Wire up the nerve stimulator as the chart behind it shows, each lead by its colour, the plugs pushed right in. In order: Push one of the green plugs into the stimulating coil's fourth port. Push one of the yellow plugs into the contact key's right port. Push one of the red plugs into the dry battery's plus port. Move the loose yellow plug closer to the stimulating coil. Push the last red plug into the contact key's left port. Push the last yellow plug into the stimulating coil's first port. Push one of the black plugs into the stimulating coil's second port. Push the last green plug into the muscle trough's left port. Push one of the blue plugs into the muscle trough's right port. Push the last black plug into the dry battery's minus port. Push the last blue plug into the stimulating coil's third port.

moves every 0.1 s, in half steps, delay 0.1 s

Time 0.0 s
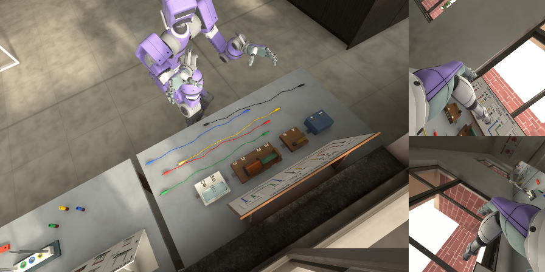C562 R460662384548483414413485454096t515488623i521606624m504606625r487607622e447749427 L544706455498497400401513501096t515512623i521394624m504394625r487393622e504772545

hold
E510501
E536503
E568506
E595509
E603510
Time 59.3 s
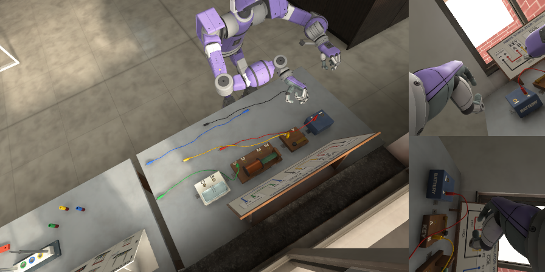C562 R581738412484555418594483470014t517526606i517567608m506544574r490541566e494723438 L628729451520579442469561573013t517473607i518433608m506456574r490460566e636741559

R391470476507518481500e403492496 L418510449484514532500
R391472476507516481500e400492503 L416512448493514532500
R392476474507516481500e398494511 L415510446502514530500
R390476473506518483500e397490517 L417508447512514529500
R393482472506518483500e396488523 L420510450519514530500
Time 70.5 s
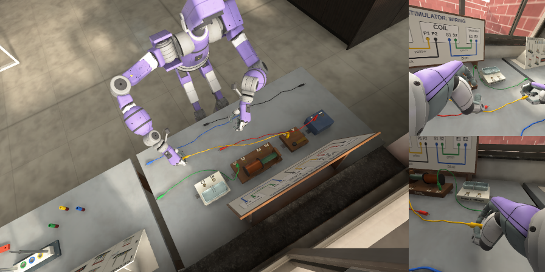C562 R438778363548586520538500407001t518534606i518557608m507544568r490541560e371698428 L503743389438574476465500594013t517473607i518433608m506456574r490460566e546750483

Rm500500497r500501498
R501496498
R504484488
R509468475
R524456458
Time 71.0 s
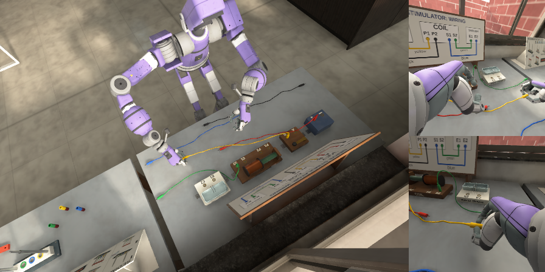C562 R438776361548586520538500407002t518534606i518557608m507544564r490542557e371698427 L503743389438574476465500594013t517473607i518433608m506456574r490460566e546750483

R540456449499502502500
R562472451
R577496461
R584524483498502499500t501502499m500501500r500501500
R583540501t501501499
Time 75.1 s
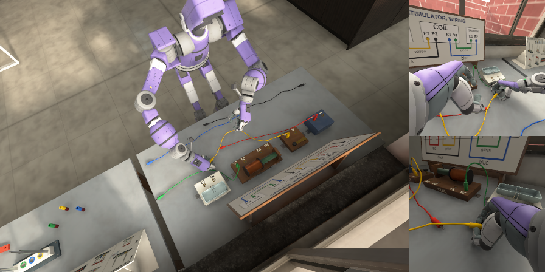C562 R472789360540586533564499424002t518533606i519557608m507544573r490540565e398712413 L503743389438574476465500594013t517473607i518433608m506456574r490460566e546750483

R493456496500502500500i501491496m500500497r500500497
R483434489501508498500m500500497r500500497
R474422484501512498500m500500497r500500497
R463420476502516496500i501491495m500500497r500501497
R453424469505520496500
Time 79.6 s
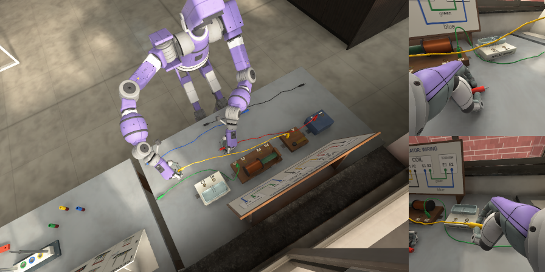C562 R438757338555581521536500407001t518534606i519556608m507545562r490543556e383699419 L489789378452586481463500593007t518469607i518438608m506456574r490460566e529758480

Lt500498500i501505500
Lt500497500i501505500
Lt499500500i500501500
Lt500498498i500503498m500500499r500500499
L500498500t500494497i501506496m500500497r500500497
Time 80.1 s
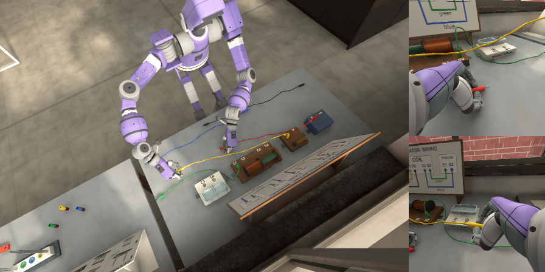C562 R438757338555581521536500407001t518534606i519556608m507545562r490543556e383699419 L489789378452586481463500593003t518468607i519443608m506456574r490460566e529758480

L499488502t501491496i502508495
L500470500t500495498i501505498m500500497r500500497
L500456500t500498499i500502499m500500497r500500497
L500454500m500500497
L500462500i500503498m500500497r500500497
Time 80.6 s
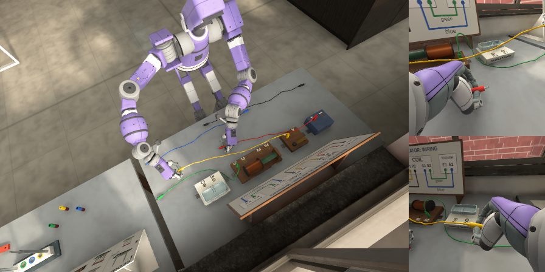C562 R438757338555581521536500407001t518534606i519556608m507545562r490543556e383699419 L489784378452586481463500593001t518466606i519443608m506456570r490460562e530757479

L500478500m500500497
Lm500500497r500499497
hold
Lm500499498
L502498501r499499499
L505488503497502496500i501504498
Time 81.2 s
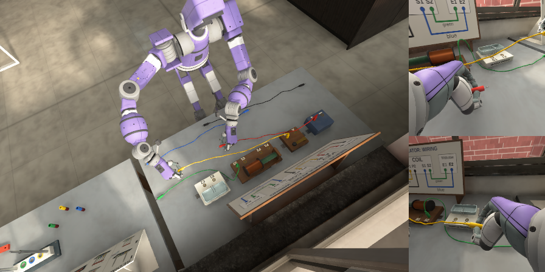C562 R438757338555581521536500407001t518534606i519556608m507545562r490543556e383699419 L489779378452586481463500593001t518466606i518443607m506456565r490459557e531756478

L511476506494504490500m500500499r500499499e520492501
L519460510490508481500r500499499e530488502
L531452514486510475500e537486506
L538448518482512470500e544486512
L542452520481512467500
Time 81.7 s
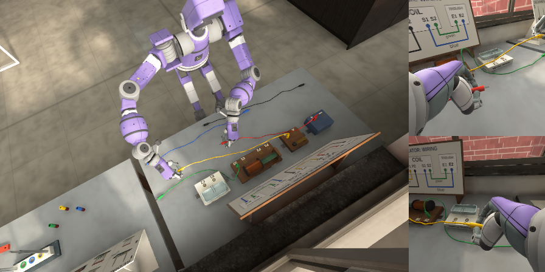C562 R438757338555581521536500407001t518534606i519556608m507545562r490543556e383699419 L493772380461589477468510594002t518466606i519443608m506455563r490457556e536754479

L542460520483512468500
L545464521483512468500
L547470522481512467500
L549472523481514467500
L551474522483514468500
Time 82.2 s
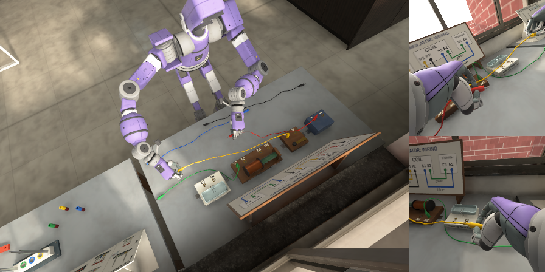C562 R438757338555581521536500407001t518534606i519556608m507545562r490543556e383699419 L505762384485592465485533593002t518466606i519443608m506455563r490457556e547751484

L554476522483512468500
L554482522481512467500e548484541
L553484523481512467500
L556484522481514467500
L556486522483514468500
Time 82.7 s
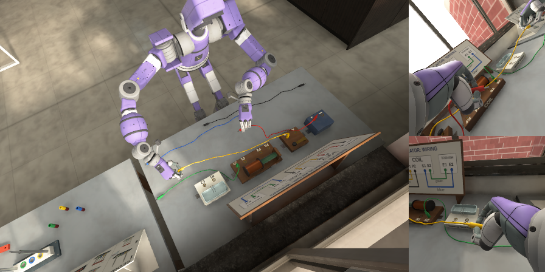C562 R438757338555581521536500407001t518534606i519556608m507545562r490543556e383699419 L519756390506587450507549587002t518466606i519443608m506455563r490457556e560747494

L559490522483514468500
L562490523483514468500
L567492524485514468500
L569492523488514467500
L577494525493516465500e545448553
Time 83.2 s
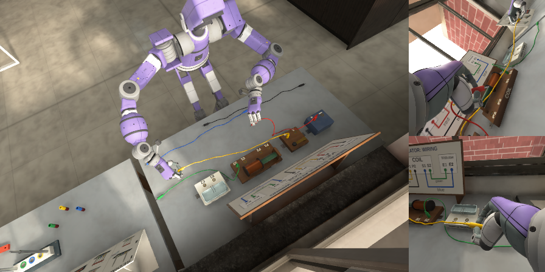C562 R438757338555581521536500407001t518534606i519556608m507545562r490543556e383699419 L535752395522574436532556576002t518466606i519443608m506455563r490457556e570743508

Rt499509495 L583498523498518465500e546434551
L587500523500518466500t501497498e541426546
L589504520502518465500t501498498e533426540
L588508517504518466500e527424530
L588512512504518466500e522420518
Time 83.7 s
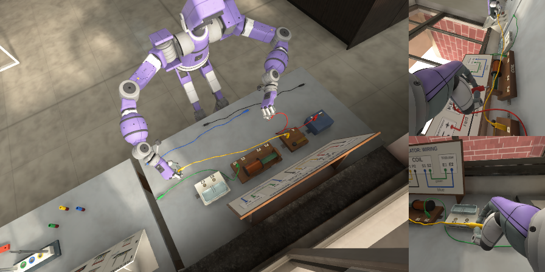C562 R438757338555581521536500407001t516534606i519556608m507545562r490543556e383699419 L557751401533563430560543568001t518466606i519443607m506455563r490457556e580727520

L588520508504518466500
L588526501504518466500t500498499
L582534491504518466500
L575540481504518466500
L564550468505516469500
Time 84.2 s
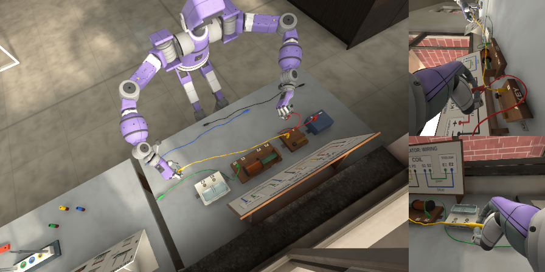C562 R438757338555581521536500407001t516534606i519556608m507545562r490543556e383699419 L579756401540554426579521557002t518466606i519443607m506455563r490457556e584707519

L546552459503512477500
L529546461503506486500
L516534470502502492500
R500498500 L507516483
hold
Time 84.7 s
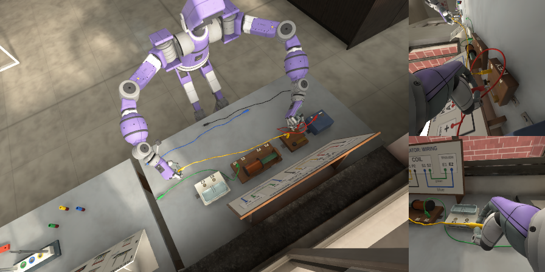C562 R438757338555581521536500407001t516534606i519556608m507545562r490543556e383699419 L591767392542548423587504550002t518466606i519443607m506455563r490457556e579707504

hold
hold
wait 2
L496504498501500498500
L494508499500500496500
L494514499
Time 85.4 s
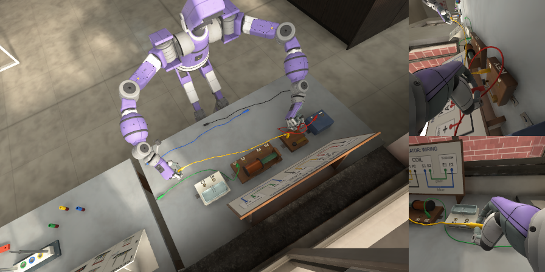C562 R438757338555581521536500407001t516534606i519556608m507545562r490543556e383699419 L591768392542548423587503550002t518466606i519443607m506455563r490457556e579708503

L499518502
L504516500
L505514503
Rt502509495 L504514502
L504514502
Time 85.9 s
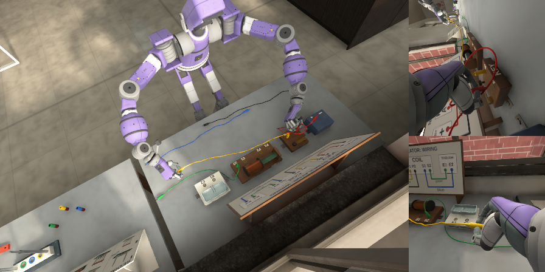C562 R438757338555581521536500407001t516534606i519556608m507545562r490543556e383699419 L590772392543548423587502550002t518466606i519443607m506455563r490457556e579711502

L500512500t500496498i501506498
L500510500
hold
hold
hold
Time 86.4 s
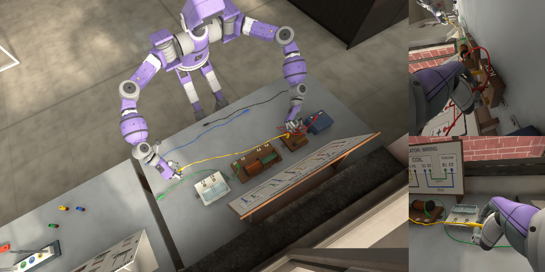C562 R438757338555581521536500407001t517534606i519556608m507545562r490543556e383699419 L591774392543547423587502550001t518466606i519443608m506455563r490457556e578713502

hold
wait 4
L502504501t500494498i501507497
L502510501t501490495i502511494m500500501r500500501
L502514501t501486493i502514492
L504518500t502483491i502517489m500499500
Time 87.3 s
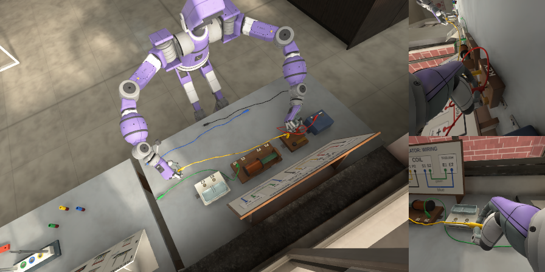C562 R438757338555581521536500407001t517534606i519556608m507545562r490543556e383699419 L591775392543547423587502550001t518466606i520443608m506455563r490457556e578714502

L506518501t502481489i501520486r500500499
L504520502t504478487i504522484m500500499
L504522502t504476484i505524481
L504526500t505474482i506526479
L504524500t506473481i507527478
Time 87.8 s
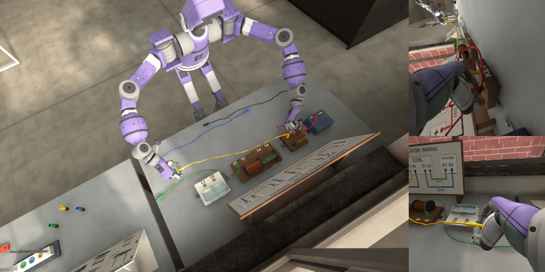C562 R437757338555581521536500407001t517534606i519556608m507545562r490543556e383699419 L591777392543547423587502550000t516464606i518443608m506455563r490457556e578716501

L504526500
hold
R502502496
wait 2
L503516499
L502508501
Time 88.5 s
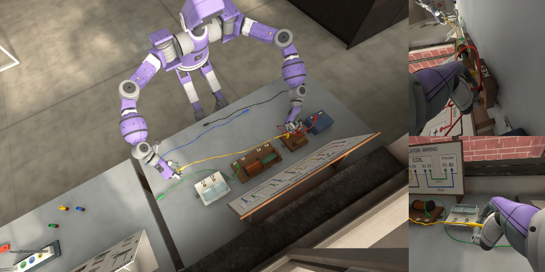C562 R437757339555581521536499407001t517534606i519556608m507545562r490543556e383699419 L591778392543547423587503550000t515463605i518442608m506455563r490457556e577717501

L500500500
L500494500
L500494500
Li507527479
Li507527478
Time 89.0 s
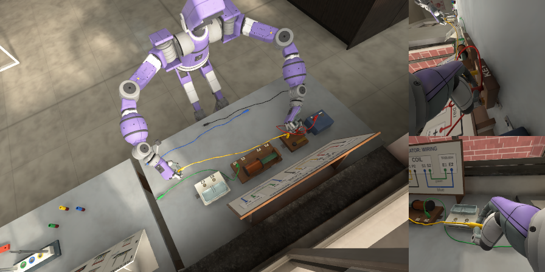C562 R438757338555581521536500407001t517534606i519556608m507545562r490543556e383699419 L591777392543548423587502550000t517464606i518443608m506455563r490457556e578715502

Lt505473480i507528477
R503502504
R511506517499498502500 Lt503480487i505521485m500501502r500501502
R524512535498496504500 Lt501495497i501505495m500500506r500501505
R542524558498492504500 L499496502t500507501i499492499m500502508r501504507
R554536573500490504500 L498496504t500510502i499490499m500501505r500502507
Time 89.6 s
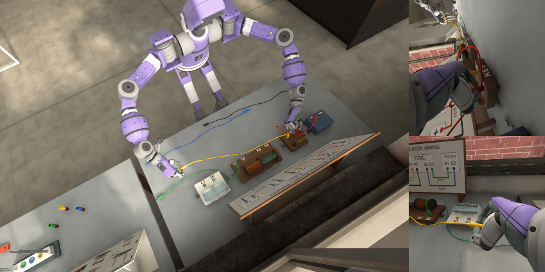C562 R440758341554582521537499407001t517534606i519556608m507545562r490543556e381698420 L591777392543547423587502550000t517464606i518443608m506456565r490458558e578715502

R559544581499488506500 L493492514t500511502i499490500m500500502r500501505
R559550581497488505500 L487488525t500505500i499496501m500499504
R559558578497488505500 L480474535t500500499
R556562574497488505500 L472462540501500503500i500501500m500500503
R555568567499490506500 L467448537500498509500
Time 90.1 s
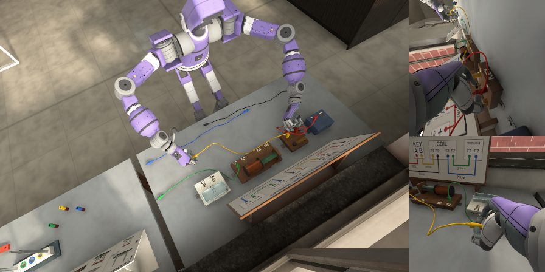C562 R454770361548584524545500411001t517534606i519556608m507545562r490543556e378696422 L589774396543547423587502550015t517474607i517432608m506456573r490460566e580713508

R553572559500492504500 L462440530499496515500
R540566541 L454436519499492524500
R526554523500498500500t500507496i501493497e524528485 L448438509498488530500
R511536508t500502499i500498499e513518493 L440444502498486535500
R504520502t500499500i500501500 L433452499497486537500
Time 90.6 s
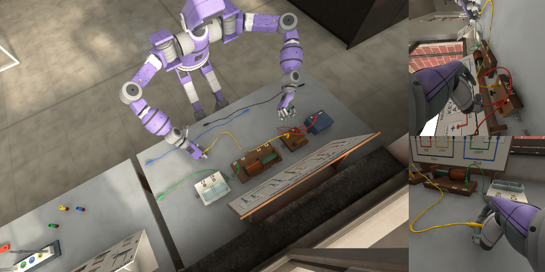C562 R465786374544586526551501414001t517534606i519556608m507545562r490543556e385700418 L578759403540553425582516555013t517473607i517433608m506457574r490460566e584708520

R500506500t500498500 L430460495497488537500
Rt500498500i500501499 L428466492497488537500
R500498500t500497500i500502500 L427470489498486535500
R499492497t500494500i499507500m500500502r500499502 L423474487497486537500
R497478496t500494501i499508500m500499506r500499505 L423476487495486536500
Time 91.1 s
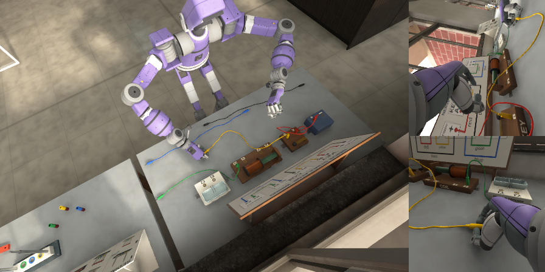C562 R466789374544586526551500414005t517532606i518559608m507545562r490543556e386702417 L562750402531562428568539562013t517473607i517433608m506457574r490460566e582720522

R493466492498500499500t500497500m500498507r500497506 L422480486495486536500
R478458477494500499500m500499507r500498506 L422484484495486536500
R464458461488502501500m499500506r500499505 L422488482497486537500
R459462458479506501500t500501500 L424492481499486536500
R463468463470508498500 L426496482502486535500
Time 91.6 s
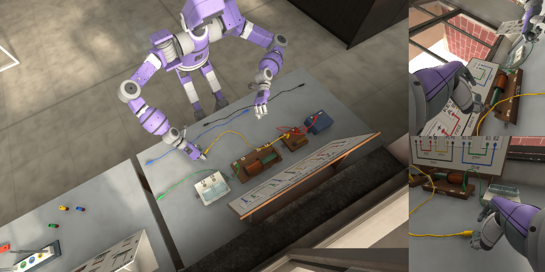C562 R463781371544586524551498414014t517526607i517567608m507543571r490540563e383697419 L541745399519568429543559568013t517473607i517433608m506457574r490460566e575738514

R467470469463508497500r500500501 L426500482507486535500
R467472472462508498500 L428502483511486535500
R471470474462508498500e462516525 L434504484513488532500
R473468474462510498500e459530531 L437508483515488532500e452526450
R471468478462510498500 L437510483516488533500
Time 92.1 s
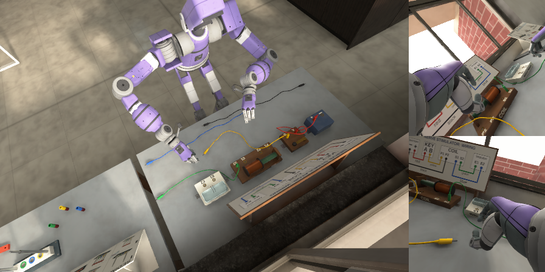C562 R453772360546588493544470415013t517527607i517567608m506543574r490540566e373698426 L521745394503576436512564576013t517473607i517433608m506457574r490460566e562751502

R469464477462510498500 L437510483516488533500
R468464479461508497500 L440516482517488532500
R471460482461508497500 L440518480517488532500
R471456487463510501500 L440522480516488533500
R472450488466510505500 L441526483516488533500
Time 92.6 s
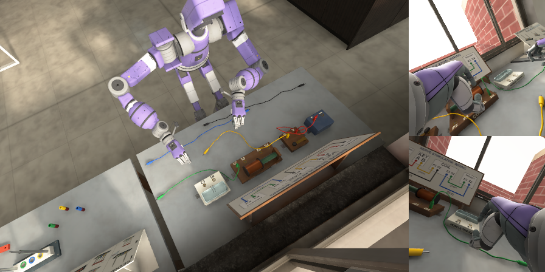C562 R445763353545580460537443427013t517527607i517567608m506543574r490540566e364706434 L505749390486584447487551585013t517473607i517433608m506457574r490460566e547756490

R472442490472510515500 L445530485516490533500e447514477
R471434494481512524500 L448532484517490532500e449512480
R478430504491512529500 L452538484517488532500e451514486
R484432514496512534500 L456542486517488532500
R492434523497512537500 L460546486516488531500
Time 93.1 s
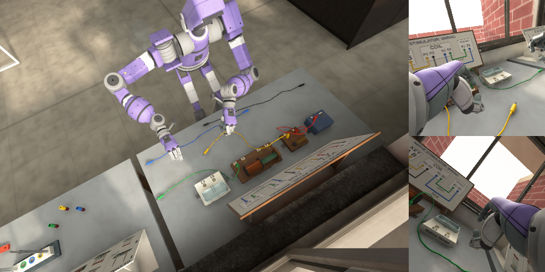C562 R438747351529575440539434436013t517527607i517567608m506543574r490540566e359705440 L490757386466584458466531589013t517473607i517433608m506457574r490460566e533760485

R497436532498512538500 L464550486515490532500e466512500
R506440541500512538500 L472556490515490532500e483506502
R510448546500512538500 L480552492516490531500e489506503
R514458543499510533500 L485544494513490523500e485508503
R510472532499508524500 L490528497508494515500
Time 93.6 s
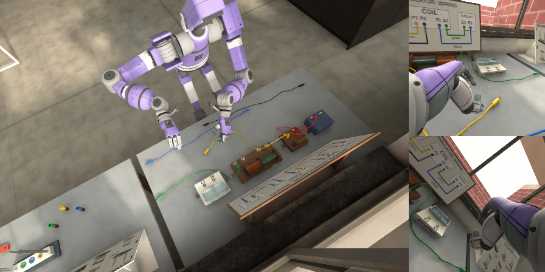C562 R436731359498578437552447432013t517527607i517567608m506543574r490540566e358702441 L480769383447577465452507587013t517473607i517433608m506457574r490460566e526763484

R506484519 L495514497
R503494506500502504500
L500502500500500500500
hold
hold
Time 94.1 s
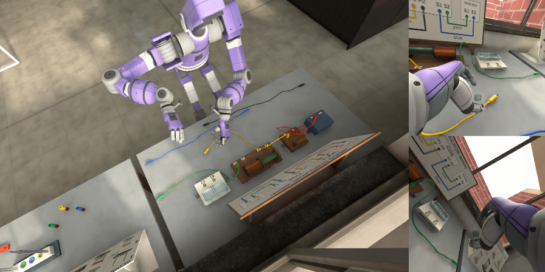C562 R437728364487577437555453431013t517527607i517567608m506543574r490540566e360699439 L479773382442574466449500586013t517473607i517433608m506457574r490460566e524764485

L495504497501494498500
L488510494505488496500e488494489
L474520489508480493500e478488477
L467524485510474489500e469482468
L463530485511470488500e458478464
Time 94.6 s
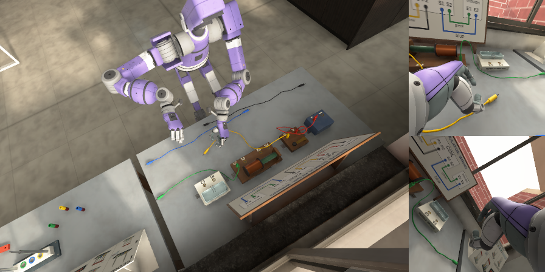C562 R437728364487577437555453431013t517527607i517567608m506543574r490540566e360699439 L477775381447577464443499582013t517473607i517433608m506457574r490460566e521763483

L463530485511468488500e452472462
L463530485510468489500e450466462
Re500506500 L465528484507472490500e450464462
L473530486506480492500e462466469
L483530489505488496500e478474477
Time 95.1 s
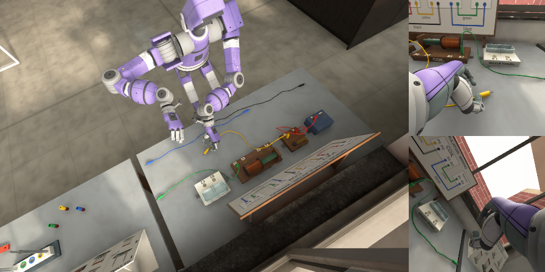C562 R437728364487577437555453431013t517527607i517567608m506543574r490540566e360700439 L469783377463584459424499565013t517473607i517433608m506457574r490460566e509756473

L490524493e492482485
L496518495501498498500t500499500i500502500e498488490
L499514497t500496500i500505500e504492493
L498510499500500500500e505494494
Lt500497500i500505500e505496498
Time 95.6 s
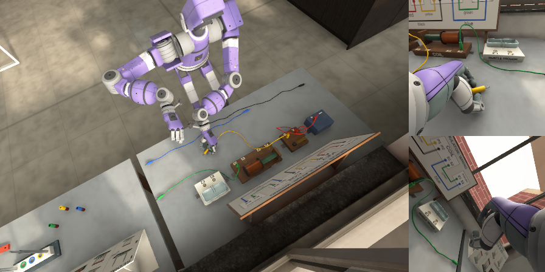C562 R437728364487577437555453431013t517527607i517567608m506543574r490540566e360700439 L466789375470586459419500559011t517472607i517435608m506457574r490460566e507751469

Lt500498500i501505500
Lt500498500i501505500
Lt500497500i501505500
Lt499497500i500505500
Lt499500500i500501500
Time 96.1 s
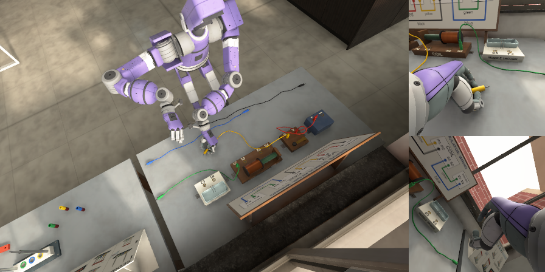C562 R437728364487577437555453431013t517527607i517567608m506543574r490540566e360700439 L466789375469586459419500559003t518468606i519442608m506457574r490460566e507751469

L500500500t500497498i501503498m500500498r500500499
L500492500t500493496i501506496m500500497r500500497e508492493
L500474500t500491496i501508496m500500497e518480487
L502458501t500495498i501506497m500500497r500500497e523470483
R500500500 L500454500t501497499i501504499m500500497r500500497e522466480
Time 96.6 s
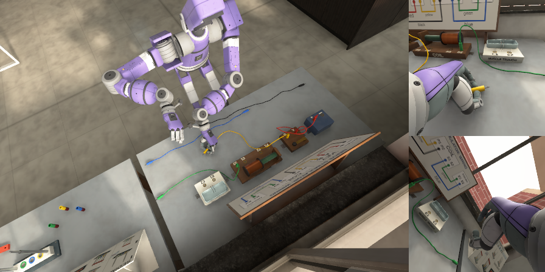C562 R437728364487577437555453431013t517527607i517567608m506543574r490540566e360701439 L466787375470586459419500559001t518466605i519443607m506456571r490460563e509749468

L500462500m500500497e519468481
L500476500m500500497r500499497e513478489
Lt500497498m500500497
L500498500
Lm500499497r500499498
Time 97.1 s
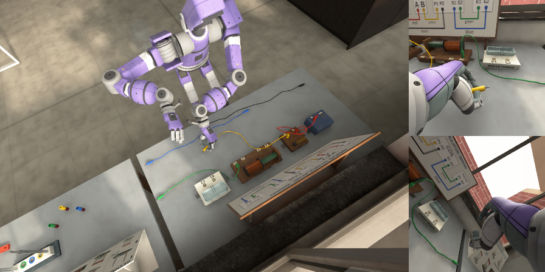C562 R437728364487577437555453431013t517527607i517567608m506543574r490540566e360700439 L466779375470586459419500559001t518466606i519443608m506456567r490459559e513742464

hold
L507492504500502496500t500496498i500505497m500499498e512490495
L516482508501504489500r500499499e525480491
L531470514499506479500e535480493
L542460520500510473500r500499499
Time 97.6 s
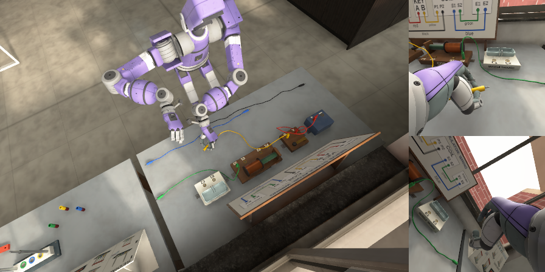C562 R437728364487577437555453431013t517527607i517567608m506543574r490540566e360700439 L467777376472587459420503560002t518466606i518443608m506455563r490458557e515741463

L549456523501512467500
L551456522502512462500i501506497
L551462522500512462500t500494497i501507496
L552464521500512462500t501493497i502508496
L552468521502512462500t500496498i501505497m500500499
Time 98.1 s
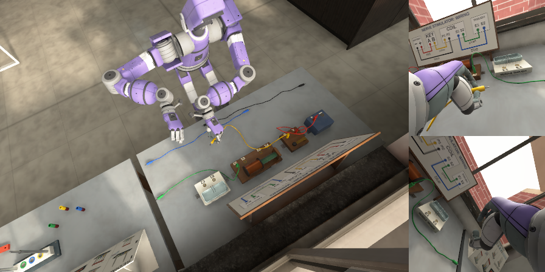C562 R437728364487577437555453431013t517527607i517567608m506543574r490540566e360700439 L480767381494592461430524567002t518466606i518443608m506455563r490457556e526735463

L554470522502512462500e546468504
L554472522502512462500e547464504
L555474520502512462500e546464506
L555476520502512462500e546468511
L557476521501512464500e545466512
